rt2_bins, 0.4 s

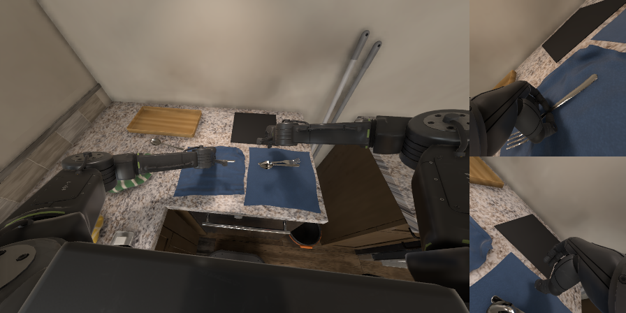R 586 -93 1023, 9 2 -100, 99 10 9, 33, tips 12 16 104, 18 62 105, 3 62 105, -11 63 102, -23 64 92. L 535 150 916, 4 0 -100, -100 -9 -4, 1, tips 14 -29 90, 15 -48 92, 6 -37 54, -8 -35 48, -18 -35 44. Base. Head 6 54. Camera 127 8 1541, 58 6 -81, 10 -100 0

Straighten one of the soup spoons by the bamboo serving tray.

0 128 128 128 128 128 128 149 128 128 128 128 128 128 128 128 128 128 128 128 128 128 128 128 128 128 128 128 128 226 128 131 128 128 125 127 128 129 134 128 128 131 128 129 132 128 128 128 128 128
